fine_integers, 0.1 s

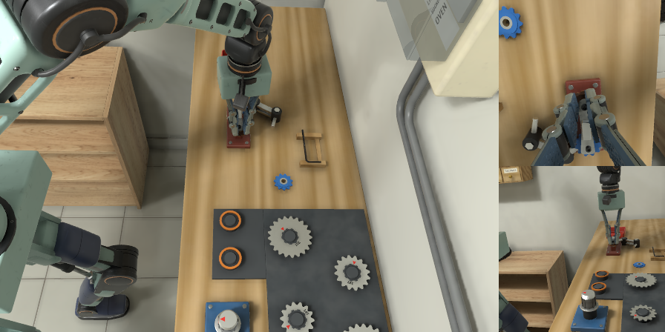R 472 301 68, 0 0 -100, -98 -18 0, 13. Base. Camera 440 -264 769, 6 55 -84, 100 -2 6
47167,30086,6785,-24136,20056,-13,1281,0,0,0

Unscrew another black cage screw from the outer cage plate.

46633,30319,6685,-18384,25514,66,1295,-12,-5,1
